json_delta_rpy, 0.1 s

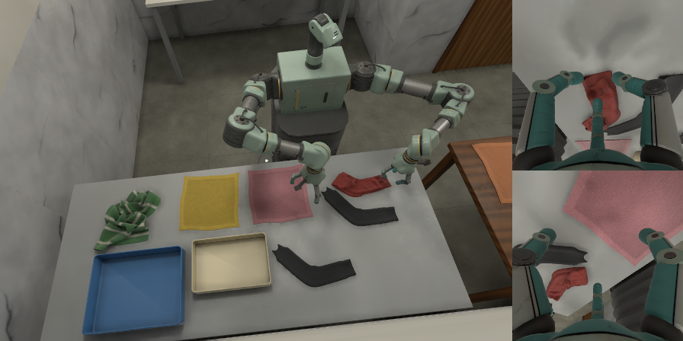R 445 -61 918, 0 0 -100, -98 -18 0, 129, tips 0 -73 147, 63 36 147, -63 36 147. L 413 313 853, 0 -9 -100, 90 43 -4, 49, tips 0 33 147, 28 -16 147, -28 -16 147. Base. Camera 956 -269 2029, -48 0 -88, 9 99 -5

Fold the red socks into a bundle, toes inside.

{"right": {"position": {"x": 1.7, "y": -13.3, "z": 0.2}, "rotation": {"roll": 0.0, "pitch": 0.0, "yaw": -1.5}}, "left": {"position": {"x": 0.1, "y": -2.5, "z": -3.2}, "rotation": {"roll": -0.4, "pitch": 0.2, "yaw": 2.2}}}
